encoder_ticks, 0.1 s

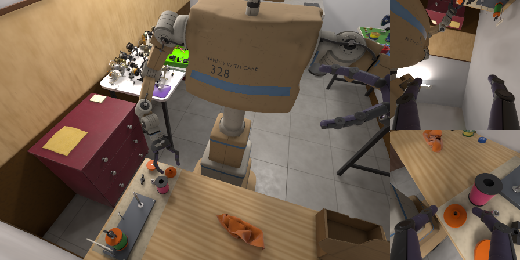R joints -22 34 -10 98 -37 -11 101, 273 -231 50, 46 55 -70, 77 -64 0, 68, tips 0 -43 146, 0 42 147. L joints 53 69 -9 118 -57 53 9, 302 208 622, 1 -98 -21, 98 6 -21, 126, tips 0 75 146, 0 -74 147. Torso joints 652. Base. Camera 699 65 886, -62 -23 -75, -33 94 -2
1797,2432,1929,3160,1633,1922,3199,68,0,-43,146,0,42,147,2649,2831,1944,3388,1402,2653,2147,126,0,75,146,0,-74,147,652,0,0,2048

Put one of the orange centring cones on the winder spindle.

1820,2414,1911,3086,1645,1956,3156,68,0,-43,146,0,42,147,2650,2831,1944,3388,1402,2653,2147,126,0,75,146,0,-74,147,651,0,0,2048
